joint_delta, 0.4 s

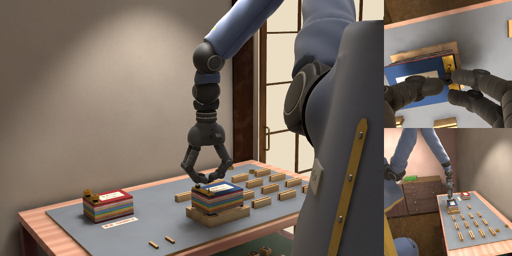R joints 20 139 -61 133 -38 14 91, 245 -704 134, 1 0 -100, 97 25 1, 6, tips 0 -17 159, 15 14 160, -15 10 159. Torso joints 617. Base. Camera 381 585 552, -7 -98 -20, -100 8 -2

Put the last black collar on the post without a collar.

R497499502501498498502497t500502499i500497499m500500500 B500500500
